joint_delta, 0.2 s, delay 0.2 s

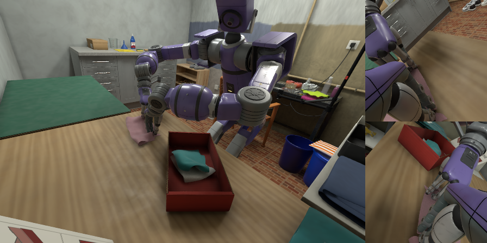R joints 102 57 -88 111 90 -46 -26, 468 -121 31, 3 -1 -100, 28 96 0, 0, tips 12 36 124, 21 49 125, 3 49 125, -13 47 122. L joints 97 29 -80 86 98 -62 -54, 492 -9 16, 3 -1 -100, 21 98 0, 0, tips 15 -36 125, 22 -49 125, 4 -51 125, -13 -47 122. Torso joints 377. Base. Camera 792 568 406, -55 -70 -46, -81 58 8

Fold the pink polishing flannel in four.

R501495502492504498495500t505519493i499488496m501495497r500500500 L510500508499506486504500t502478492i498510495m500505497r500500500 B500500500
